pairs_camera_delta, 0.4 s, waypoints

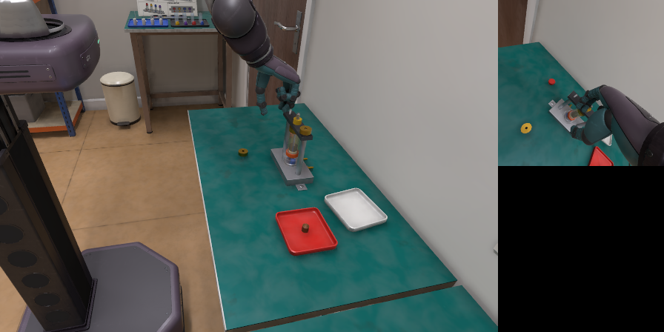R 59 -137 723, -4 80 59, 89 -24 39, 36, tips 15 21 124, 23 72 125, 6 72 125, -10 40 66, -22 39 59. Base. Camera 485, 5 -81 -59

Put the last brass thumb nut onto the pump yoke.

position x=-72 y=+67 z=+108 rotation rx=-0.6 ry=+10.5 rz=+7.7 grip=+1 thumb thumb_x=+0 thumb_y=+0 thumb_z=+0 index index_x=+0 index_y=-1 index_z=+0 middle middle_x=+0 middle_y=-1 middle_z=+0 ring ring_x=+0 ring_y=+0 ring_z=+0 little little_x=+1 little_y=-1 little_z=+1 | base forward=+0 left=+0 turn_left=+0.0
